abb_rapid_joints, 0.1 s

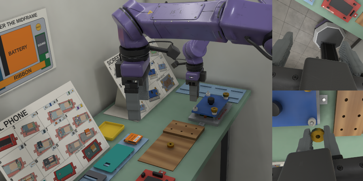R joints 144 39 4 118 -49 -44 -126, 428 -327 117, 1 1 -100, 18 98 1, 25. L joints 152 36 33 89 -12 -102 57, 517 276 395, 0 0 -100, 0 -100 0, 94. Torso joints 796. Base. Camera 328 1031 803, 22 -88 -43, -97 -21 -7
T_ROB_R: MoveAbsJ [143.9,38.5,4.1,117.6,-49.1,-44.3,-125.6], vmax, fine, tool0;
T_ROB_R: g_MoveTo 25.1;
T_ROB_L: MoveAbsJ [151.9,36.0,33.0,89.0,-12.5,-101.6,57.2], vmax, fine, tool0;
T_ROB_L: g_MoveTo 94.0;
Set_torso [795.9];
Set_base [0.0,0.0,0.0];

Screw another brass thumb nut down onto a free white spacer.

T_ROB_R: MoveAbsJ [145.1,39.8,2.5,117.6,-49.6,-45.3,-127.6], vmax, fine, tool0;
T_ROB_R: g_MoveTo 0.0;
T_ROB_L: MoveAbsJ [151.9,36.0,33.0,89.0,-12.5,-101.6,57.1], vmax, fine, tool0;
